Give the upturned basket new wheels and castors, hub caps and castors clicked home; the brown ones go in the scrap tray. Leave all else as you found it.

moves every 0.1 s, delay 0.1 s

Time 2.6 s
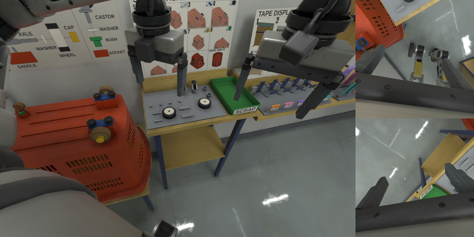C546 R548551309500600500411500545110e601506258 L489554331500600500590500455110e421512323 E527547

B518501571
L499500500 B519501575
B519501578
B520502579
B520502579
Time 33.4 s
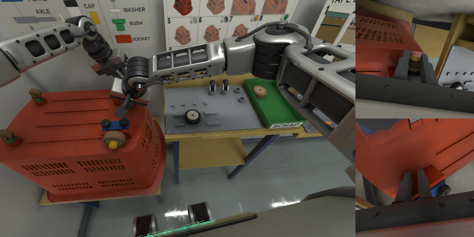C552 R453599343455584529411455492012e548536320 L450594369528595516595471507021e415534291 E489553

hold
hold
hold
hold
L500501505
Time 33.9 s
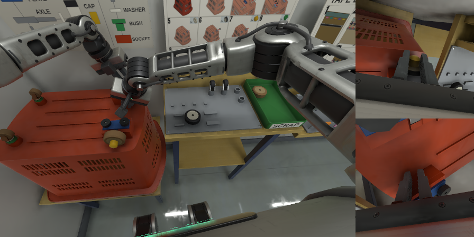C552 R453599343454584530411455492012e548536320 L450594369528595515595471507021e416534292 E489553

hold
hold
hold
hold
hold
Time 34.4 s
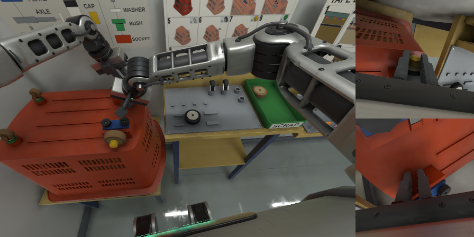C552 R453599343454584530411455492012e548536320 L450594369528595515595471507021e416534292 E489553

hold
hold
hold
hold
hold
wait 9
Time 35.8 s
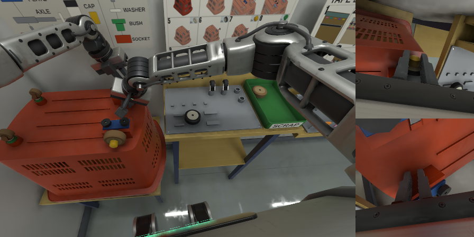C552 R453599343454584530411455492012e548536320 L450594369528595515595471507021e416534292 E489553

hold
hold
hold
hold
hold
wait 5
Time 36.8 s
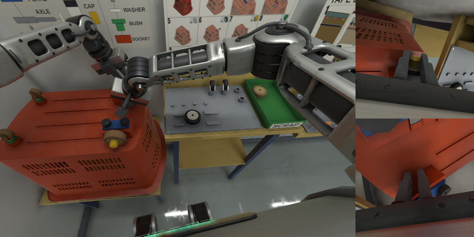C552 R453599343454584530411455492012e548536320 L450594369528595515595471507021e416534292 E489553

L500501504502499500520
hold
L500501502500500500500
hold
L499496500
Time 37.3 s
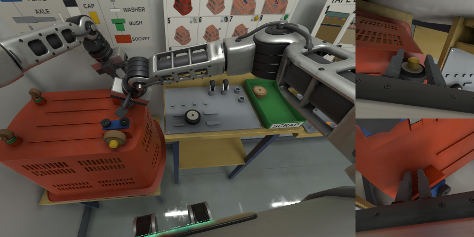C552 R453599343454584530411455492012e548536320 L450594370528595516595471507041e416534292 E489553

L496488500
L491480496
L485475487
L481478475499500499500
L480490462
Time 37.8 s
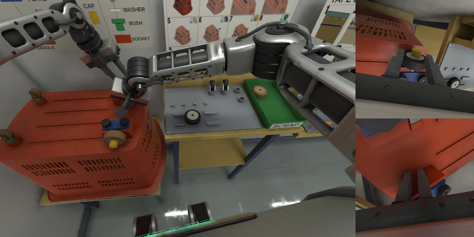C552 R453599343454584530411455492012e548536320 L445585366528595517595471507041e410530289 E489553

L480500453499500499500
L482504450498500499500
L486504449497501498500
L493503448
L501503447498501499500
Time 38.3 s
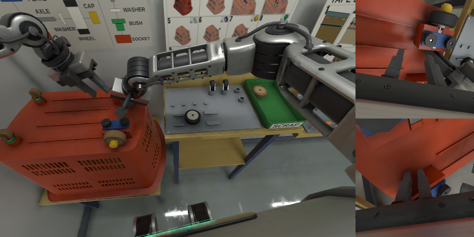C552 R453599343454584530411455492012e548536320 L436584336530594515595469508041e385528266 E489553

L509503448498500499500
L515502449497500498500e485497472
L521502451e490496479
L524501454498501499500
L525501458498501499500
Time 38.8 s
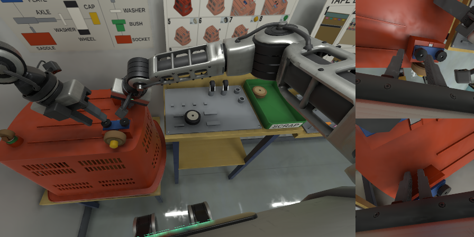C552 R453600343454584530411455492012e548536320 L444585311532594512594467508041e378528253 E489553

L522501465498500499500
L515501476
L508501487499500499500
L503500495
L501500499
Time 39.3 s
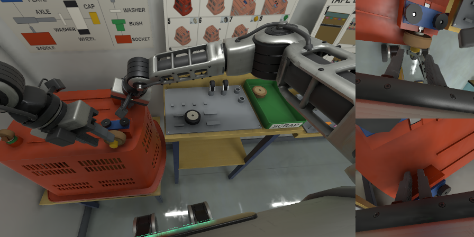C552 R453600343454584530411455492012e548536320 L453585297533594511594466509041e376528250 E489553

hold
hold
L502507502
L504513503
L505518504
L506519504
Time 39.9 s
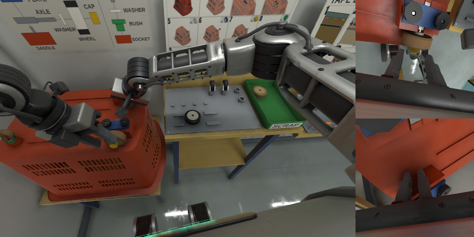C552 R453600343454584530411455492012e548536320 L454589298533594510594466509041e377531252 E489553

L505516503
L504511502500501500500
L502506501
hold
hold
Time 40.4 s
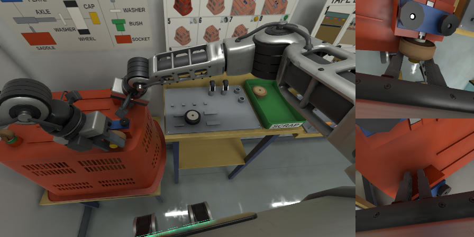C552 R453600343454584530411455492012e548536320 L456595299533594510594466508041e379533254 E489553

L500501500500500500460
hold
hold
hold
hold
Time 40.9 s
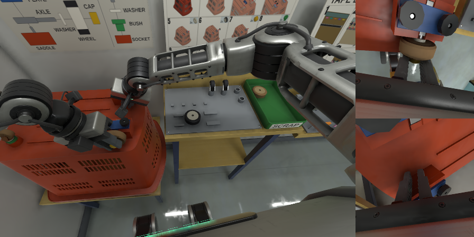C552 R453600343454584530411455492012e548536320 L456595299533594510594466508021e379533254 E489553

L499500499
L500500497
L500500494
L500500491
L500500491
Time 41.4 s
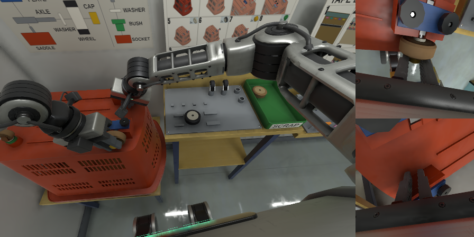C552 R453600343454584530411455492012e548536319 L456595297533594510594466508021e378533253 E489553

R501506499 L501501491
R501497498 L501500492
R501489497 L500500495e499497498
R500488499 Le500497500
R500495500
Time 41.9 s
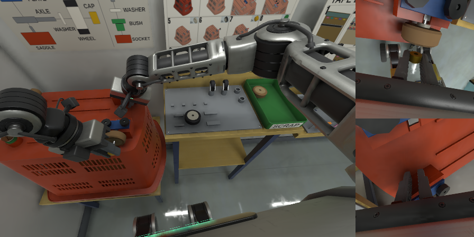C552 R453597342455584529411455492013e548534320 L457595293533594510594466508021e377532251 E489553

hold
hold
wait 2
L500500499
hold
hold
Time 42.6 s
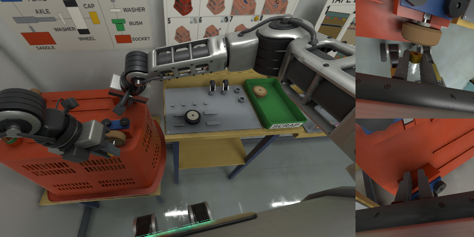C552 R453596342455584529411455492013e548534320 L457595293533594510594466508021e377532251 E489553

hold
R500492497499500500540 L493500500500499499500
R501482493497499499540 L483499499500498498500
R502470485495498499540 L470498499500497497500
R502463477494497499525 L459498501500497497500
R504469465494496498500 L455500506501497496500
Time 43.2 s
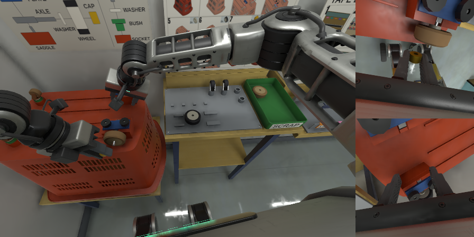C552 R454586337455586524411456493069e550528320 L447594292536593511592463511021e373531237 E489553

R506480456494496498500 L456502512501496495500
R507493452494497498500 L458503518500496496500
R507503451493497498500 L462504521500496497500
R505516455493497498500 L471509517500497497500
R501527463495497498500 L482513510
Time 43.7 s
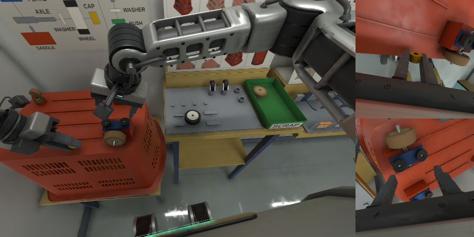C552 R458581313457590511410458492071e551526320 L424596300542589515588456517021e372530229 E489553

R496530478497498499500 L492513505
R492527491 L498510502
R492521497 L500506500
R493515500
R496508501
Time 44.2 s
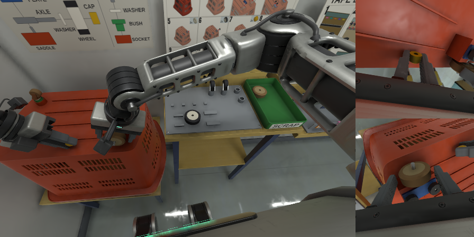C552 R455594304458591506409459492071e547533320 L421600303543589515588455517021e372531230 E489553

hold
hold
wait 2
R499499501
hold
hold
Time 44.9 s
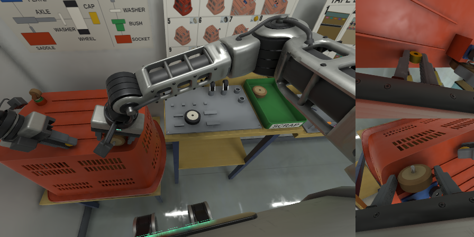C552 R454595304458591506409459492071e546534320 L421599303543589515587455517021e372531230 E489553

hold
R500500501500500500460
R500500501500500500460
R500500500499500500460
R499500500499500500490
R500500497500500500490
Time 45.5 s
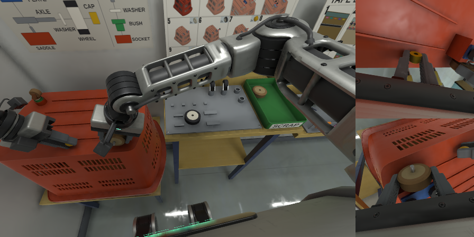C552 R454595304458591506409459492059e546534320 L421599303543589515587455517021e372531230 E489553

R500500490500500500490
R501500484
R501501480
R506496481499502500500
R514488485497505501500
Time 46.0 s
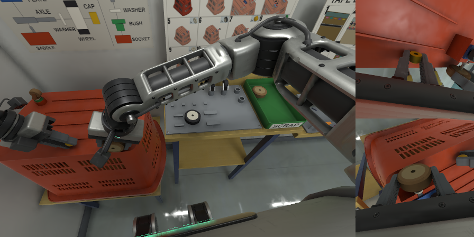C552 R455595298458591506409458492059e545534320 L421599303543589515587455517021e372531230 E489553

R525480494494508502500
R536476503492512502500e543489503
R543480511491514503500e554491499
R546490517491514503500e561499493
R548499521491514503500e564504486
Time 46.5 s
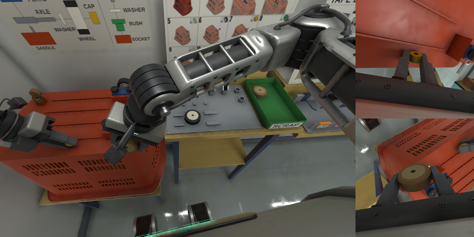C552 R470585296455589504412455513059e562530320 L421599303543589515587455517021e372531230 E489553

R548503522491514503500e563504480
R548504523491513504500e561503473
R547504523491513504500e557502468
R547504523491514503500e552500465
R547504523491515503500e544500463
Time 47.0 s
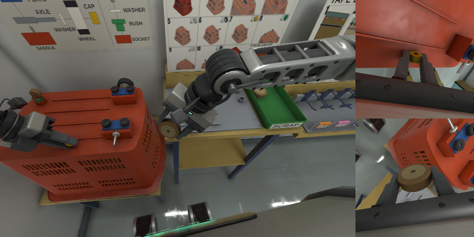C552 R497586308449586501422454543059e596532308 L421600302543589515587455517021e372531230 E489553

R547504524491515503500e539498462
R547504524490514503500
R547504523490514503500
R547504523491515504500
R547504524491515504500
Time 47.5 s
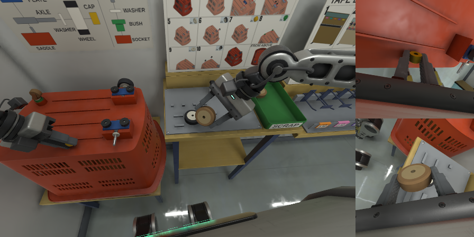C552 R523588321444583501441460570059e617531288 L421600303543589515587455517021e372531230 E489553

R547504524490515503500
R547504524490515503500
R547504523491515503500
R547504523491514503500
R547504524491514503500
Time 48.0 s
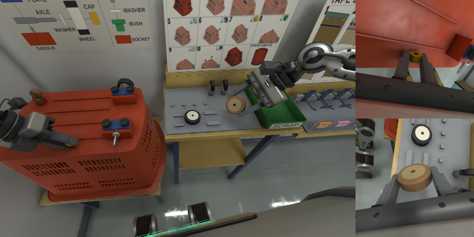C552 R550590334439579503467471590059e624530275 L421600302543589515587455517021e372531230 E489553

R547504524491515504500
R547505524491515503500
R547504524491514503500
R547504524491513503500
R546504523492513503500
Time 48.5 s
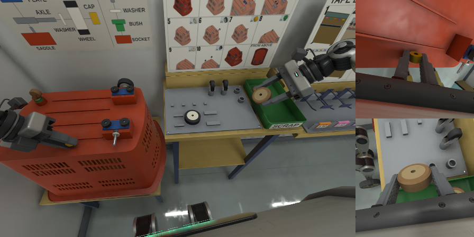C552 R576592347435575507495487599059e624531275 L421600303543589515587455517021e372531230 E489553

R543504522493512503500e491503519
R536503518494510502500
R524501513496507501500
R513502507497504500500
hold
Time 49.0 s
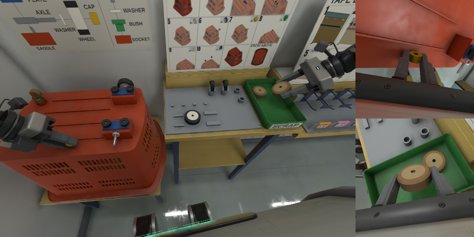C552 R597594357432573510515499599059e619533284 L421600302543589515587455517021e372531230 E489553

R501501501
hold
hold
hold
R499507501
R500514501
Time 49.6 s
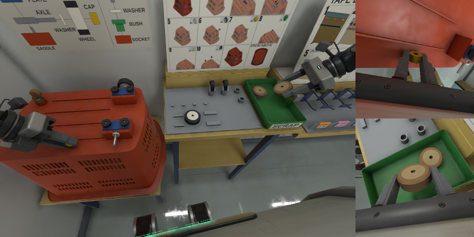C552 R598594358433573511516500599059e619534285 L421600303543589515587455517021e372531230 E489553

R500521500
R500524500
R500520500
R500514501
R500507501
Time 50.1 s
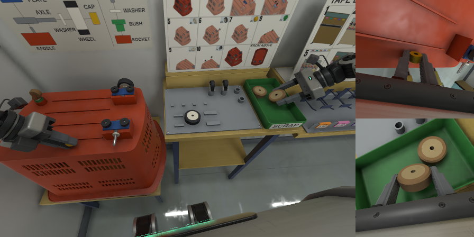C552 R598605358433573510516501599059e616538288 L421600302543589515587455517021e372531230 E489553

hold
hold
R500500500500500500515
hold
hold
hold
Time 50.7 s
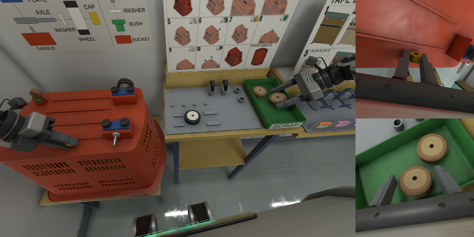C552 R599606358432573511516500599074e616539288 L421600303543589515587455517021e372531230 E489553

R499496501
R499486501
R496476499
R490468498500499500500
R477473495500497502500
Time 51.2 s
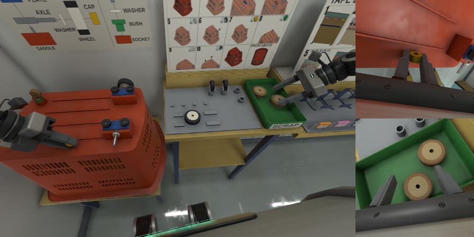C552 R598600358433573511516500599074e617536286 L421600302543589515587455517021e372531230 E489553

R460487490500495504500
R450499487500494505500
R447503487500494505500
R447503487499494505500
R448503486499494505500e498500504
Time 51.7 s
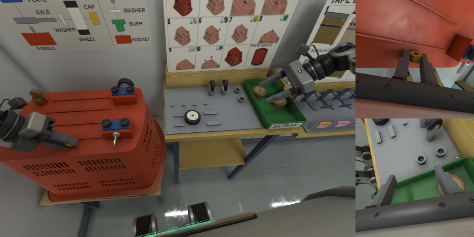C552 R577594352427569505507500600074e621534281 L421600303543589515587455517021e372531230 E489553

R448504486500494505500e496501508
R447503487500494505500
R447503487500494506500
R448503487500494506500
R449503487500494505500
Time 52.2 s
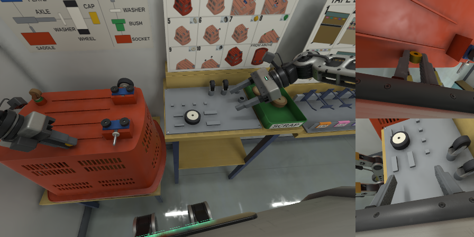C552 R548595344421561496495501600074e618535285 L421599303543589515587455517021e372531230 E489553

R448503487500494505500
R450503487500494505500e484509519
R453503488500495504500e483507519
R461502490500496503500
R473502493500497502500
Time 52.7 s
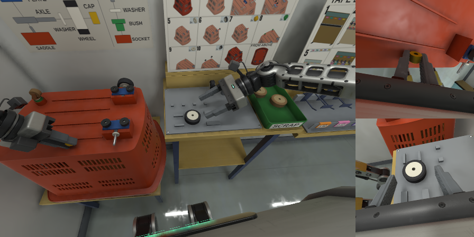C552 R520596337417554486484500599074e610540294 L421599302543589515587455517021e372531230 E489553

R486501497500498502500
R495500499
hold
hold
hold
hold
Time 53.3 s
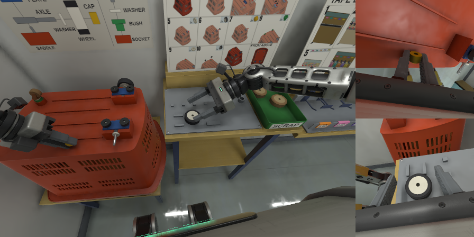C552 R513597334416551484481500598074e607542297 L421600303543589515587455517021e372531230 E489553

hold
R500501500
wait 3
R499508501
R499515501
R500519501
R500519501
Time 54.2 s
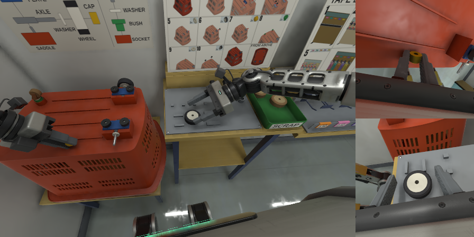C552 R513602334416551483481500598074e606545298 L421600303543589515587455517021e372531230 E489553

R499517500
R499512500
R500506501
hold
hold
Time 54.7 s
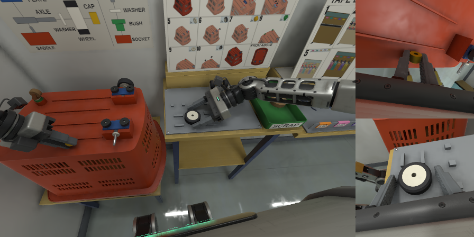C552 R513608334416551484481500598074e605548298 L421600303543589515587455517021e372531230 E489553

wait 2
R499501500500500499460
R499501500500500500460
R499500501500500500460
R500500501500500500490
R500499500500500500490
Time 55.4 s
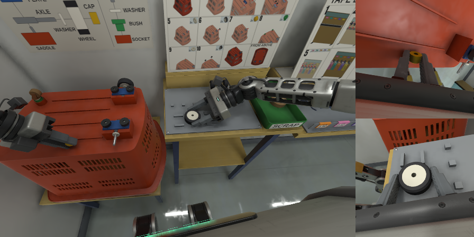C552 R512608335416552484481500598059e604548298 L421600303543589515587455517021e372531230 E489553

R500491500500500500490
R498481500499501499500
R492475495496504496500
R486474490493507492500
R482482486490509490500e498474509
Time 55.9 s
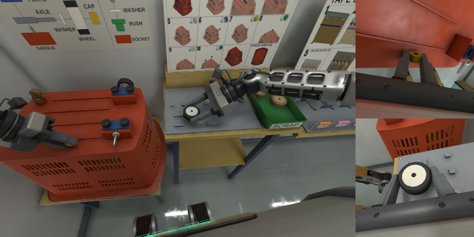C552 R510599333418555485485505599059e606543298 L421600303543589515587455517021e372531230 E489553

R482491485489510489500
R482495485489511489500
R482495485489511488500
R482495485489510488500
R482496486489510488500
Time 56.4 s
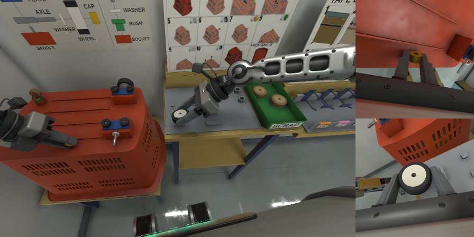C552 R501594324428569488508525597059e602530304 L421599303543589515587455517021e372531230 E489553

R483496486489511489500
R484496486489511489500
R484496485489511488500
R484496485489511488500
R483495485489511488500
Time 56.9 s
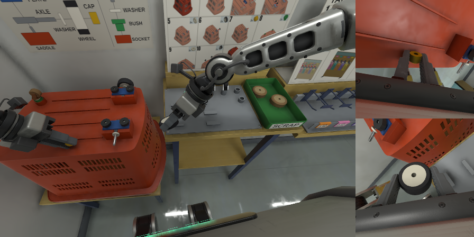C552 R491591315444581486536540584059e584511313 L421599303543589515587455517021e372531230 E489553

R483495485489511488500
R483495485489511488500e465478504
R484495485489511489500e466481502
R483495485489511489500e469487502
R483494484489510489500
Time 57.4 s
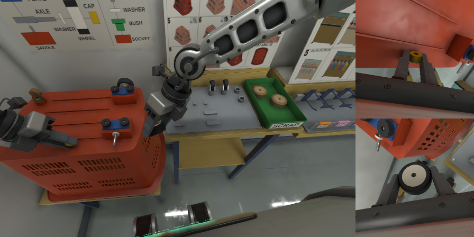C552 R483589307458588479559544567059e568502315 L421599303543589515587455517021e372531230 E489553

R482494484489510489500
R482494484489511489500
R482496485490511489500
R481497486490510489500
R480499488489510489500
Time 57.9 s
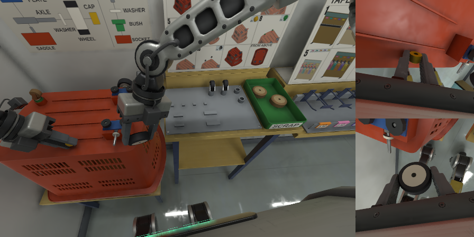C552 R473586298472591468580540544059e552499315 L421600303543589515587455517021e372531230 E489553

R479501491489510489500
R479504494489510489500
R479507496489511489500
R479508499490511489500
R481508501491509490500
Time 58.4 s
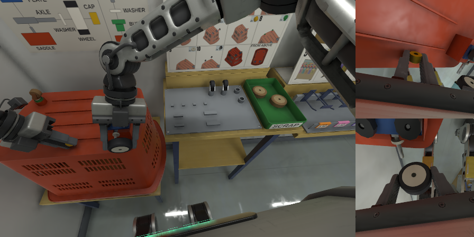C552 R462588294484587454594528519059e536505315 L421600303543589515587455517021e372531230 E489553

R486506501493506493500
R491504500496504496500
R496502500499502498500
R498501501500501499500
hold
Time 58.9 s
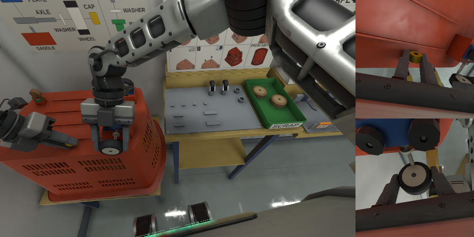C552 R456590294488584448598519509059e527511313 L421600303543589515587455517021e372531230 E489553

hold
R499507500
R499513501499500500500
R498513501
R498509501
